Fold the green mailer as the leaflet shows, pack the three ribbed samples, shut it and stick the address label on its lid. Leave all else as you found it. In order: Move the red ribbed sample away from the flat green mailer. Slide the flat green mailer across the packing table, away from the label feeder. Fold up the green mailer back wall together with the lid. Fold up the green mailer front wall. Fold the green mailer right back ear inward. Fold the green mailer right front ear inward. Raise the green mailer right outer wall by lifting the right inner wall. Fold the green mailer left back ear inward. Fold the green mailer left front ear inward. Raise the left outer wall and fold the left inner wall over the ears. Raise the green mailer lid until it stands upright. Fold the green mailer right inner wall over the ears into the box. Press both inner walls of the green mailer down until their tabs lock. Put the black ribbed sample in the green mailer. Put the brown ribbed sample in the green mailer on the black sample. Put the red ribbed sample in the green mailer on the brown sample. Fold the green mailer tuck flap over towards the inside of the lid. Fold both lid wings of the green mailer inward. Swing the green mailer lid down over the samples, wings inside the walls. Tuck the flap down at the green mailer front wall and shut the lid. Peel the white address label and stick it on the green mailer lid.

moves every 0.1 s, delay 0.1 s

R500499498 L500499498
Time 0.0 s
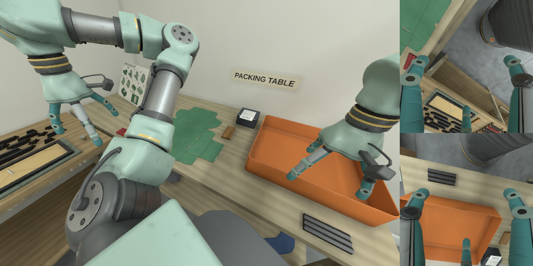C539 R577574302500600500435500576142t500418647i571541647m429541647e609525240 L422556326500600500566500425142t500582647i571459647m429459647e484512350 E549539

B498503502
B494509506
R498498499 L498499499 B488518511
B481527517
B475535522
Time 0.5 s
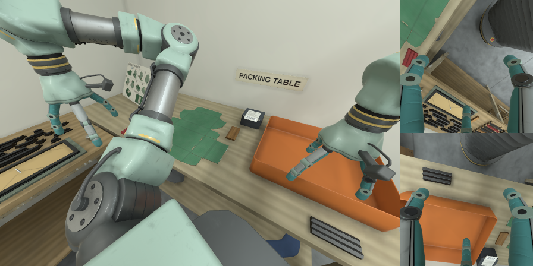C539 R576574302499600500434500576142t500418647i571541647m429541647e610525238 L421556326499600500566500425142t500582647i571459647m429459647e485512350 E549539

B471542527
B467547530
B464551533
B462553534
B461555535
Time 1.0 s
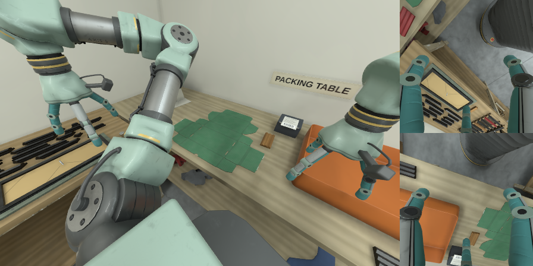C539 R577573302500600500434500576142t500418647i571541647m429541647e608525239 L421556326500600500566500425142t500582647i571459647m429459647e484512350 E549539

B461554535
B463552534
B466549531
B469544528
B474537524
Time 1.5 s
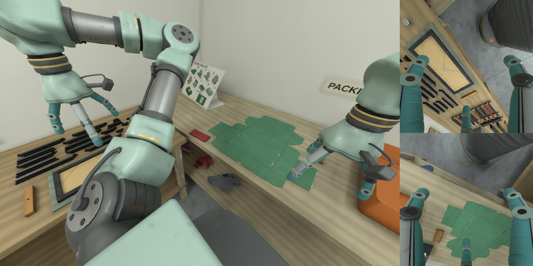C539 R578573301500600500435500576142t500418647i571541647m429541647e613525237 L422557326500600500566500425142t500582647i571459647m429459647e489512349 E549539

B479530520
B485522514
B491513508
hold
hold
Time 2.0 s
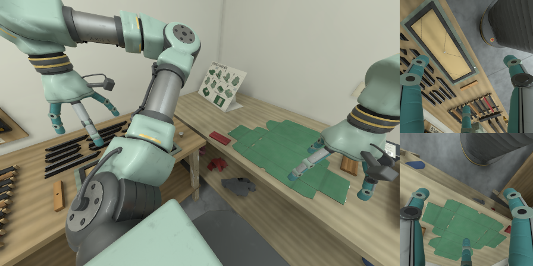C539 R578573301500600500435500576142t500418647i571541647m429541647e610525239 L423556326500600500566500424142t500582647i571459647m429459647e486512350 E549539

hold
hold
hold
hold
hold
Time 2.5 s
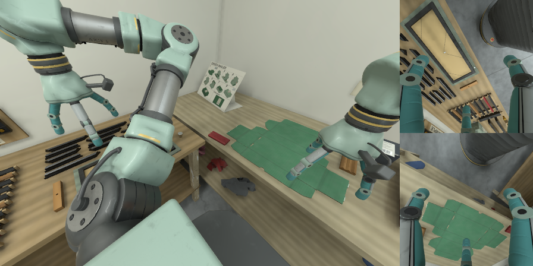C539 R577573302500600500434500576142t500418647i571541647m429541647e609525240 L421556326500600500566500425142t500582647i571459647m429459647e484512350 E549539

hold
R501499498 L501498498
E489501
E463502
E429504
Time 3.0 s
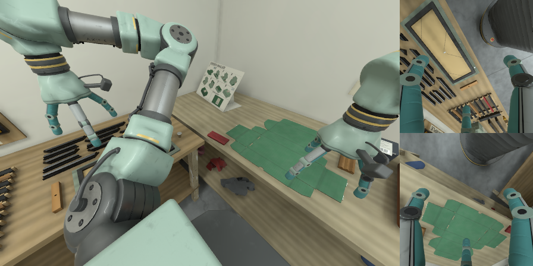C539 R573573305500600500431500572142t500418647i571541647m429541647e608525245 L417556323500600500569500428142t500582647i571459647m429459647e478512350 E547539

E397506
E376508
E370508
E380507
E406506
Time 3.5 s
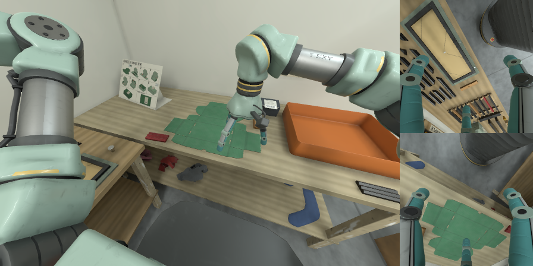C541 R510573335500600500401500514142t500418647i571541647m429541647e575524309 L376555252500600500599500486142t500582647i571459647m429459647e408511311 E508541

E442504
hold
hold
hold
hold
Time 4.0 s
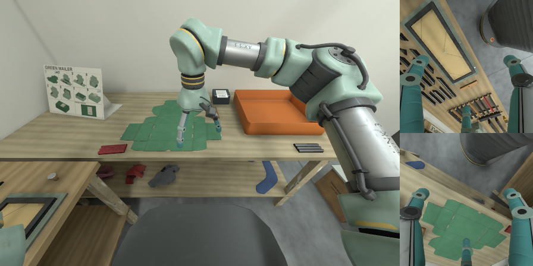C542 R494572335500600500400500500142t500418647i571541647m429541647e562523319 L374555234500600500600500501142t500582647i571459647m429459647e397511297 E500542

hold
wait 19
R504502507502499499500t500504500i497498500m503498500 L515481486491490499500t500496500i496502500m504502500
R506505515505497499500t500512500i490494500m510494500 L528463474482481498500t500488500i489506500m511506500
R509507522506496499500i490494500m510494500 L541448467475473497500t500488500i490506500m510506500
R510508524507496499500t500509499i491495499m509495499 L547443469473470497500t500490500i491506500m509506500
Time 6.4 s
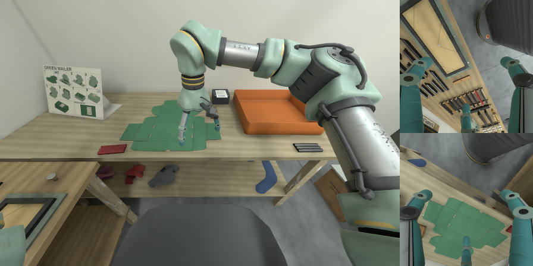C542 R496574340501600504400501497127t500429647i562536647m438536647e563524319 L381546227503599485599500517126t500571647i562464647m439464647e397512298 E500542

R510508524507496498500t500506500i491495500m509495500 L551441477472469497500t500494500i491506500m509506500
R509508525508496498500t500506500i490494500m510495500 L554441487472469497500t500495500i490505500m510505500
R508508525507496498500t500506500i490494500m510494500 L557443499473469498500t500495500i490505500m510505500
R508508525507496498500t500507500i490494500m510494500 L559446510474469499500t500494500i492504500m508504500
R509508525507496498500t500507500i490494500m510494500 L561451521476469499500t500492500i496502500m504502500e507518514
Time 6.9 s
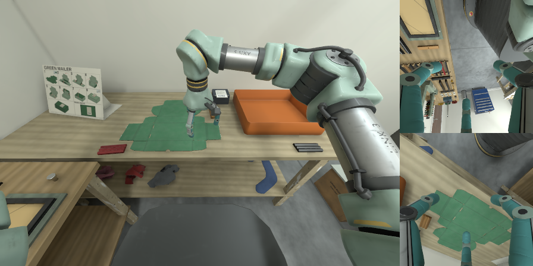C542 R499578350503599513400504492098t500439647i548527647m452528647e564525319 L403523222520586453582511556099t500562647i548472647m452472647e396518300 E500542

R509507525508496498500t500508500i491495500m509495500 L561455530477469499500t500492500i497502500m503502500e508519515
R509506525508496498500t500508500i496498500m504498500 L559462540478470500500t500501500i496503500m504503500e510523517
R508506525508496498500t500509500i497499500m503498500 L556469548480470500500t500493500i484509498m516509498e509525516
R508506525508496498500t500509500 L552477556482471501500t500497500i500500499m500500499
R508506526508496498500t500503500i491495499m509495499 L549484561484472501500t500496500i499500500m501500500
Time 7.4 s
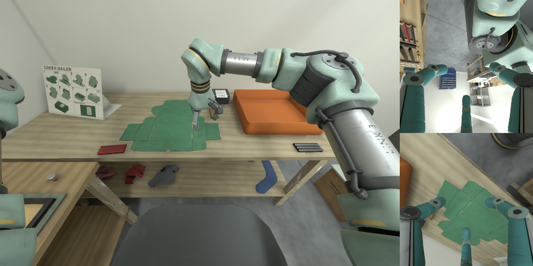C542 R502581363505597525401509486076t500453647i539523647m461523647e564526320 L429506241545568442549535580080t500553647i540477646m460477646e399526306 E500542

R508505526508496498500t500502500i499499500m501500500 L545492565485473502500i508496501m492496501
R507505526508495499500t500502500 L541500568487473502500
R507505526508495499500t500502500 L535508570489474503500
R507505525507495498500i502501500m498501500 L530515571492476504500
R507505526508496498500 L524522572494477505500
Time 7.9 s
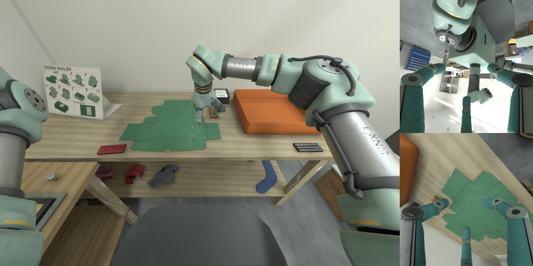C542 R505583374505593535403513481073t500455647i538522647m462523647e564529320 L445508270562561450517551584088t500552647i545474647m455474647e398538309 E500542

R507504526508496498500 L520527571495478506500
R507504526508496498500 L513533570497479506500e467522480
R507503526508496498500 L507539568499481507500e465517476
R506503526508495498500 L501544566501483508500e464509472
R506503526508495498500 L496547564502484509500e469507474
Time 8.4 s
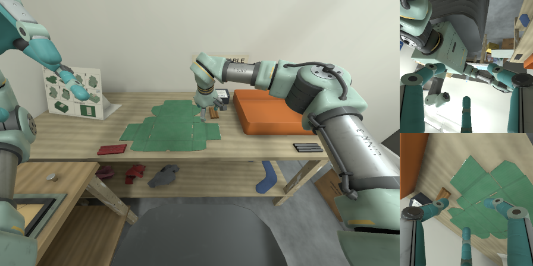C542 R507586386505589546404518476074t500455647i539522647m461523647e564532321 L449523300567565465489555583088t500552647i545474647m455474647e387546302 E500542

R506503526508495498500 L490550561503486510500
R506502526509495498500 L485552558505488511500
R506503527509496498500 L480554554507490512500
R506503527509495498500 L475555550508492513500
R505501527509495498500 L470555546508494515500
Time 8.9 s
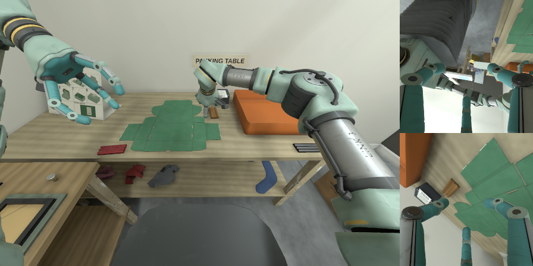C542 R509587396505583555407523473074t500455647i539522647m461523647e563536322 L443544322562576479470548583088t500552647i545474647m455474647e378549294 E500542

R505501526509495498500 L466555543509497516500
R505501526509495498500 L461554540510500517500
R505501526509495498500 L456553537511503518500
R505500527509495498500 L450550533511506520500
R504500527509495498500 L446547530511510521500
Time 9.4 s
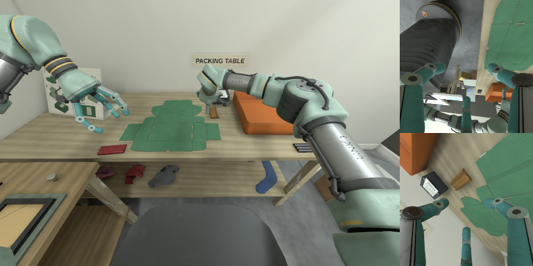C542 R510588409502575566410530469074t500455647i539522647m461523647e562541323 L423569340539592491462525589088t500552647i545474647m455474647e375547289 E500542

R504499527509495498500 L441543527511514522500
R504499527510495498500 L438538525511517523500
R504500527510495498500 L434532523510521525500
R503499525509495498500 L434525520509523525500
R503499517507496498500 L451515513506519519500
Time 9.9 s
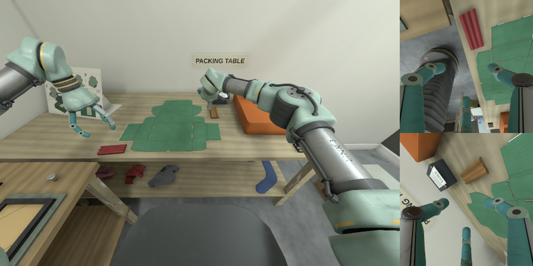C542 R511588421500566575413537467074t500455647i539522647m461523647e559546324 L396584351506600498483503598088t500552647i545474647m455474647e373544286 E500542

hold
R502498502
hold
L501498499
hold
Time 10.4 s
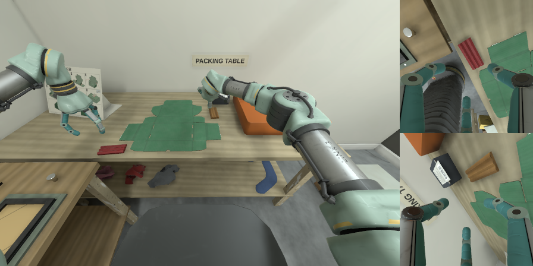C542 R512588423499564577414539467074t500455647i539522647m461523647e558547324 L391585352500600500489500599088t500552647i545474647m455474647e373543286 E500542

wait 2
L502498499
R501497497 L503497498
hold
R501497497
hold
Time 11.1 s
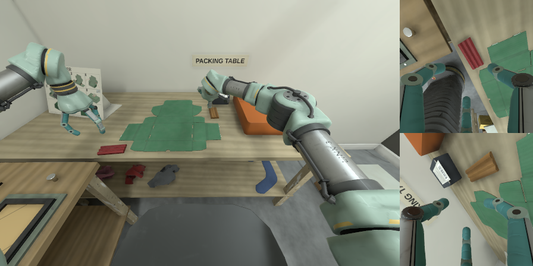C542 R512588423499564577414539467074t500455647i539522647m461523647e559547324 L392585352500600500489500599088t500552647i545474647m455474647e373543286 E500542

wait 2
R502501498e496506500 L501501499e502507504
R502509498e496513500 L501509499e502514504
R501519498e496522500 L501519499e502522503
R501527498e495529500 L502527499e502527503
R501530499e495532500 L501529499e502530503
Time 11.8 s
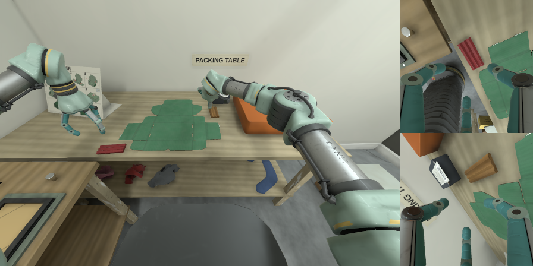C542 R512588423499564577414539467074t500455647i539522647m461523647e559549324 L392586352500600500489500599088t500552647i545474647m455474647e373545286 E500542

R501527499e496531500 L501527499e502530503
R501520498e496526500 L501520498e502525503
R501510498e496517500 Le503515503
hold
hold
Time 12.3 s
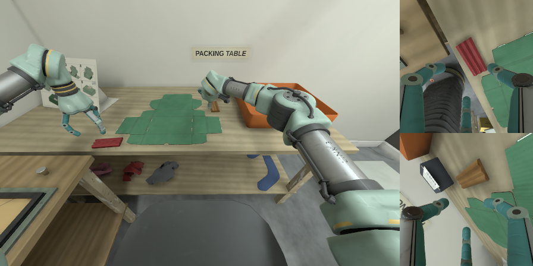C542 R512587423499564577414539467074t500455647i539522647m461523647e559547324 L392584352500600500489500599088t500552647i545474647m455474647e373543286 E500542

hold
L501499499
hold
hold
L500509501
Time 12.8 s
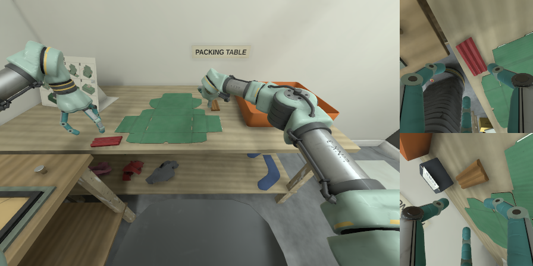C542 R512587423499564577414539467074t500455647i539522647m461523647e559546324 L392584352500600500489500599088t500552647i545474647m455474647e373543286 E500542

R501499498 L500525504
L499541506501499500500
L498549507
L498546505
L499537503
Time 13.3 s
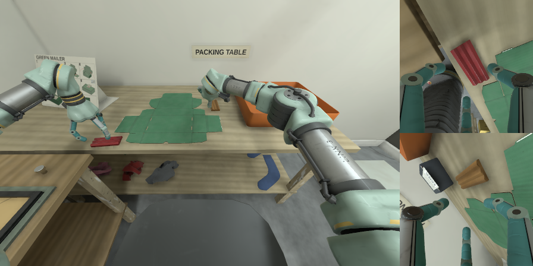C542 R512587423499564577414539467074t500455647i539522647m461523647e559546324 L391599354500600500488500599088t500552647i545474647m455474647e373551286 E500542

L501529500
L501524499
L501518499
hold
hold
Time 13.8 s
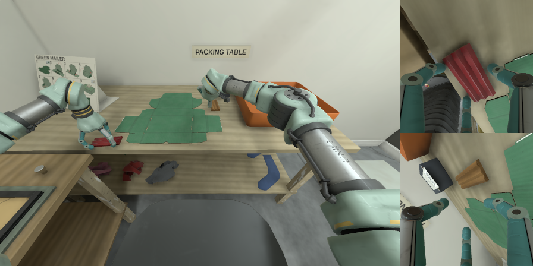C542 R512587423499564577414539467074t500455647i539522647m461523647e559546324 L391609355500600500488500599089t500552647i545474647m455474647e372557286 E500542

L501500499
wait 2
Lt500496500i496502500m504502500
Lt500489496i490506496m510506496
Lt500488495
Lt500491494i492504495m508504495
Lt500497502i498502502m502502502
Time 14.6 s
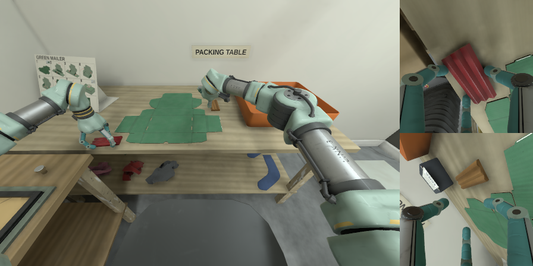C542 R512587423499564577414539467074t500455647i539522647m461523647e559546324 L391610355500600500488500599071t500544643i537478643m463478643e372557286 E500542

Lt500493502i492506501m508506501
Lt500488501i487509500m513509500
Lt500487498
Lt500483495i489510496m511510496
Lt500482495i493511497m507511496
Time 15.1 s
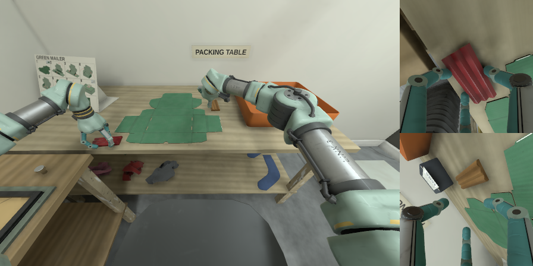C542 R512587423499564577414539467074t500455647i539522647m461523647e559546324 L391610355500600501488499599061t500544646i529479645m471479645e372557286 E500542

L500496499t500484496
L497485500i496512498m504512498
L489476501
L472477505500501501500i492509497m508509497
L454484509500503501500
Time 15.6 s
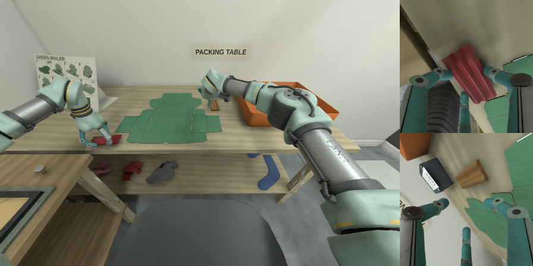C542 R512587423499564577414539467074t500455647i539522647m461523647e559546324 L389606355500600501488500599060t500544645i528480644m472480644e372554286 E500542

L441492512
L437497512500504500500
L442502510
L451507508500503500500m505510497
L469514505
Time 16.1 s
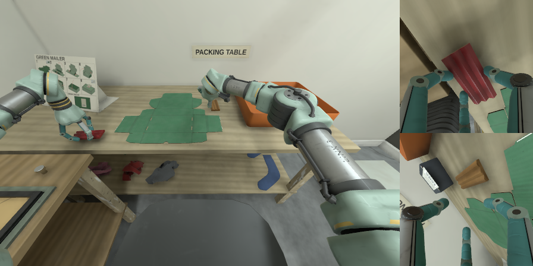C542 R512587423499564577414539467074t500455647i539522647m461523647e559546324 L364605361501600500493500600057t500544645i526479644m475479644e376551291 E500542

L484517502i495510498
L495513500
L500506499501500501500
Lm504511498
hold
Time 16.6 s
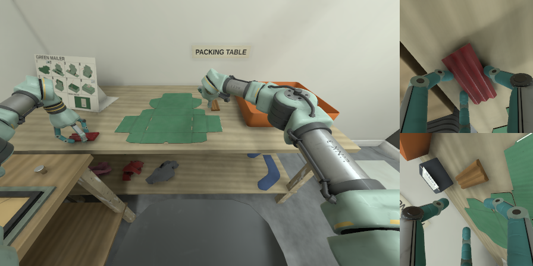C542 R512587423499564577414539467074t500455647i539522647m461523647e559546324 L359610362500600500494500600057t500544645i526479644m475479644e378553293 E500542

Li496511498
Lt500485496i494507497m506507497
Lt500493499i497504499m503504499
Lt500500501i500500501m500500501
Lt500502501i502500502m498500502
Lt500502501i503499502m497499502
Lt500503500i504499501m496499501
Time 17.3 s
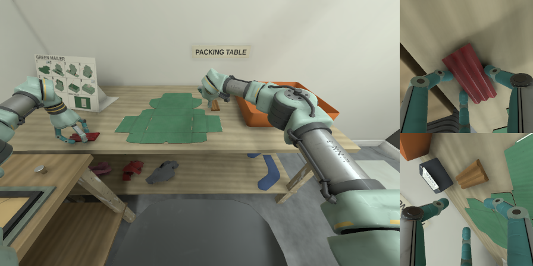C542 R512587423499564577414539467074t500455647i539522647m461523647e559546324 L359610362500600500494500600061t500546646i526478645m474478645e377553292 E500542

Lt500507500i511496501m489496502
Lt500506500i513496501m487496501
Lt500503500i515496501m486496501
Li510498500m486497500
Li508499500m488498500
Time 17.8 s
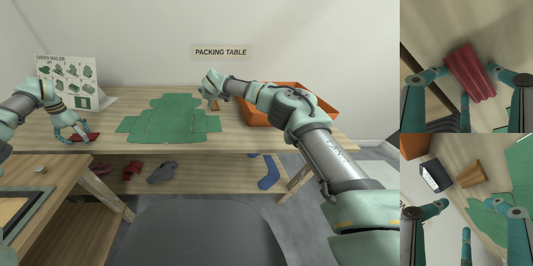C542 R512587423499564577414539467074t500455647i539522647m461523647e559546324 L359609362500600500494500600083t500553647i541474647m460474647e377553293 E500542

Li505499499m491498499
Li502500499
L501489498i501500500
L502474498i499500500m499500500
L506458503502498500500m503501500
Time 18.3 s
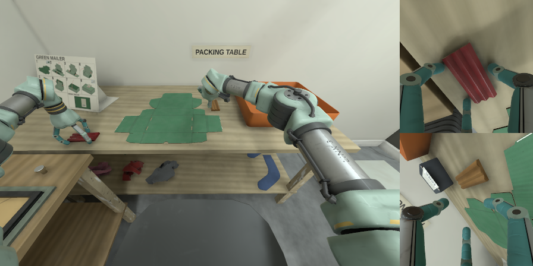C542 R512587423499564577414539467074t500455647i539522647m461523647e559546324 L359608361500600500494500600093t500553646i547473646m449472646e378552292 E500542

L514448509504494499500m505501500
L529456524509486497500
L544474540515478495500
L555491554521471494500
L559500562524466493500e515528517
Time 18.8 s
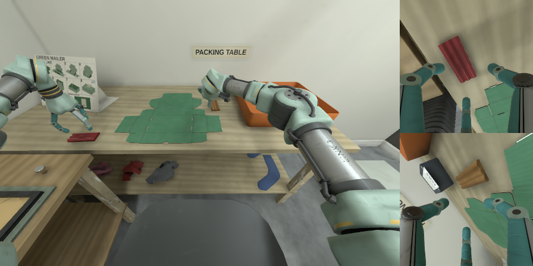C542 R512587423499564577414539467074t500455647i539522647m461523647e559546324 L371593374502599515472486595090t500553646i546473646m454473646e380547296 E500542

L559500566526463492500
L557498568528460490500
L554494569531458490500
L551490569533455489500
L545486562533455489500
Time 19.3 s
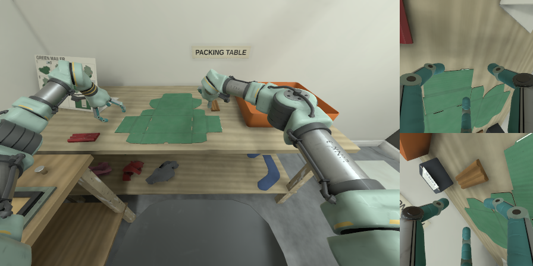C542 R512588423499564577414539467074t500455647i539522647m461523647e559547324 L391594400496588548430463561090t500553646i546473646m454473646e390559304 E500542

L538485552531458490500
L531485542528462491500
L520488528520473494500
L511492514512484497500
hold
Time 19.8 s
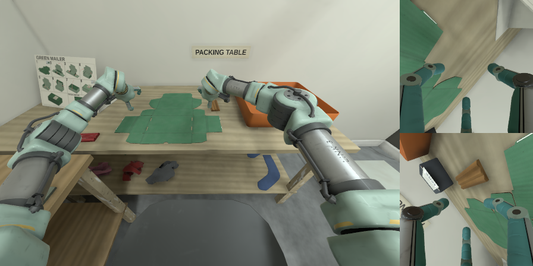C542 R511588422499564577414539467074t500455647i539522647m461523647e559547323 L403589420473567570408461502090t500553646i546473646m454473646e402563312 E500542

hold
hold
hold
R501516498 L501515499t500495500i495503500m505503500e502503500
R500532498 L501530498e501508500
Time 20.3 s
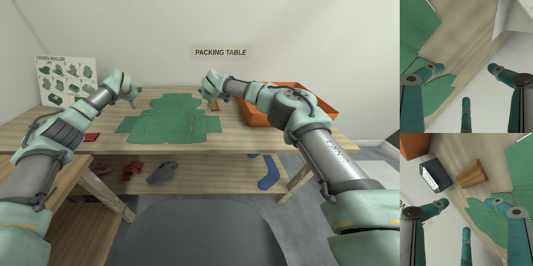C542 R511588422499564577414539467074t500455647i539522647m461523647e559547324 L404588421471565570408462497090t500552646i546473646m454473646e402562312 E500542

R499541497499500501500 L501539498t500495500e501511499
R497538497 L503536497499501499500t500499500e501509499
R495526493 L506525494t500494499i492505499m508505499e500504500
R493516488498500500500 L508514488498501499500t500498500i498501500m502502500e496499498
R496507478496500500500 L509505478496501498500t500493500i492505500m508505500e488492494
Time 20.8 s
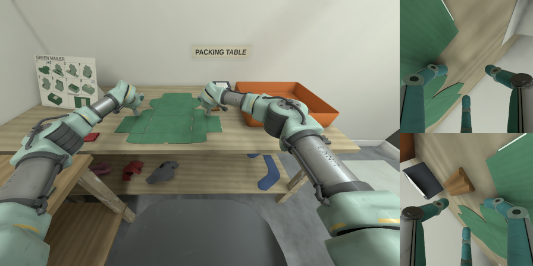C542 R510602421499565576414538466074t500455647i538522647m461523647e558555324 L405602420472566570407462498072t500545646i538478646m462478646e400564310 E500542

R500504468493500500500 L507502468494500498500t500501501i503498501m498499501e481485490
R504503461492500500500i504503500 L506502462492500497500e478482488
R506502458491500500500i506504500 L505501459492499497500t500503500i506496501e478483487
R507502457491500500500 L505502458491499497500i507496501
R507502457490500500500i508505501 L505502458491499497500i508496501
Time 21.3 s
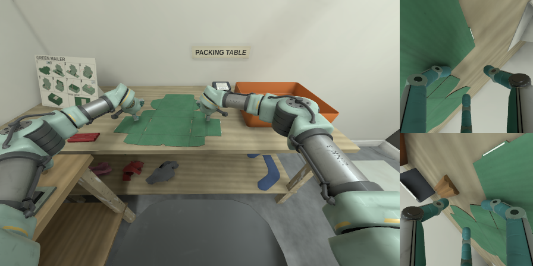C542 R510603407499572569414534463071t500455647i534521646m461523647e566550323 L408603406474573563406466501071t500545647i535479646m461478647e391558305 E500542

R506502457490500500500i509505501 L504502458491500497500i509496501
R506502457490500500500i510505501 L504503458492500496500
R506503456490500500500i511505501 L504503458492500496500i510495500
R506503458491500499500i511505501 L505503460492499497500i511495500
R505503469493500499500i511505501 L504502471494499498500i512495501
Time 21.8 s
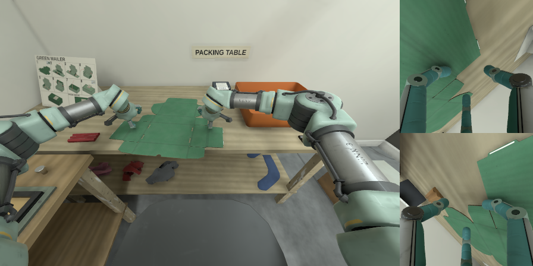C542 R512604392498580560414530459072t500455647i536521646m461523647e575546322 L409604391478580556405470504071t500545647i535479646m461478647e382555298 E500542

Ri511505501 L503502483i512494501
R503502492498500500500i512506501 Li512494501
Li513494501
Ri513506501
Ri513506501 Li514493501
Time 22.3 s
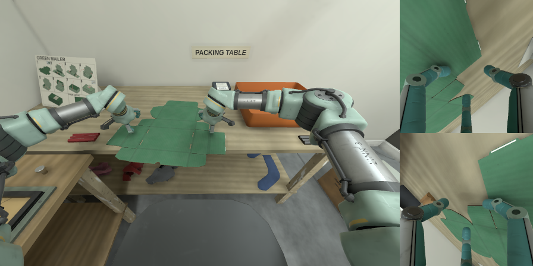C542 R513604386499582557414528458072t500455647i536521646m461523647e576545321 L410604385478582552404472505072t500545647i536479646m461478647e381554297 E500542

R499502498500504500500i514507501 L498501499i515493501
R496502498500510500500 L493501499499499500500i515492501
R495502498500513500500i514507501 L491501499i516492501
L492502499
R497502498i512511501 L495503499500499501500i516495501
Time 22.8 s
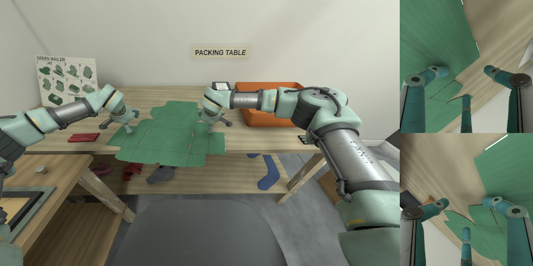C542 R512604386505582557410528467073t500455647i540518646m461523647e572544322 L408604385478583551404473504074t500545647i537475646m461478647e380554296 E500542

Ri512511501 L497503500i516496501
Ri512512501 Li516497501
Li516498501
R499502498i511513501 L498502501i517499501
R499497498i511513500 L498496504501500501500
R500492499i510514500 L498489509502501501500i517500501
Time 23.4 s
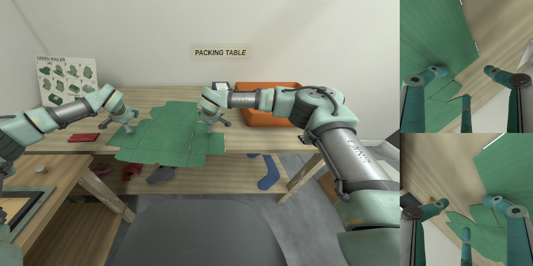C542 R512604386506582556409528468074t500455647i541520647m461523647e571544322 L407603385478583551404472503075t500545647i539476646m461478647e380554297 E500542

R506491504501500500500i509513500 L499489520504501502500i514499501
R512493508i505509500 L501491530507502503500i509499500
R513498508502501500500i501504500 L503496536508502504500i502500500
R510504506i493494500 L504501534507502504500i498502500
R505508502501500500500i491491499 L503507523i496503500
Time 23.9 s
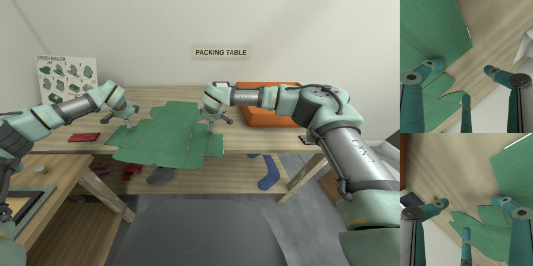C542 R515602388506582557409528469082t500455647i547532647m461523647e573544322 L408601396476579557405469503082t500545646i552477647m461478647e386555301 E500542

R501510499i491491499 L502511510503501501500i494503500
R496507495i494493499 L504509498501501500500i494502500
R493504491499500500500i497495500 L506506490499501499500i495500500
R493501492 L505504484498500499500i497498500
R496500494 L503502479497499498500i499496500
